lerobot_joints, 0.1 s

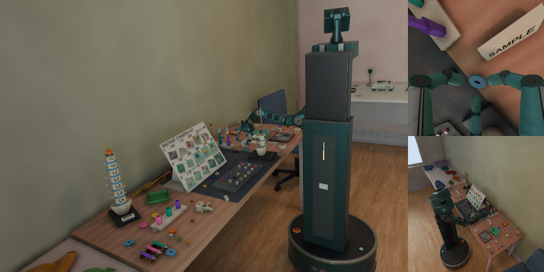R joints -94 32 72 17 -54 159, 3 579 49, -8 19 -98, 36 -91 -21, 47, tips 0 -32 137, 27 16 137, -27 16 137. Torso joints 610. Base. Camera -1733 -425 841, 74 58 -33, 58 -81 -12
{"j1.pos": -94.1, "j2.pos": 31.7, "j3.pos": 72.0, "j4.pos": 17.2, "j5.pos": -54.4, "j6.pos": 158.9, "grip.pos": 32, "thumb_x.pos": 0.0, "thumb_y.pos": -32.1, "thumb_z.pos": 136.6, "index_x.pos": 27.3, "index_y.pos": 15.7, "index_z.pos": 136.9, "middle_x.pos": -27.1, "middle_y.pos": 15.7, "middle_z.pos": 136.6, "t1.pos": 610.1, "forward.pos": 0.0, "left.pos": 0.0, "turn_left.pos": 0.0}

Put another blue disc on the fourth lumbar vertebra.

{"j1.pos": -95.7, "j2.pos": 32.2, "j3.pos": 67.3, "j4.pos": 17.0, "j5.pos": -50.1, "j6.pos": 158.8, "grip.pos": 32, "thumb_x.pos": 0.0, "thumb_y.pos": -32.0, "thumb_z.pos": 136.5, "index_x.pos": 27.0, "index_y.pos": 15.6, "index_z.pos": 136.4, "middle_x.pos": -26.5, "middle_y.pos": 15.7, "middle_z.pos": 136.0, "t1.pos": 610.1, "forward.pos": 0.0, "left.pos": 0.0, "turn_left.pos": 0.0}
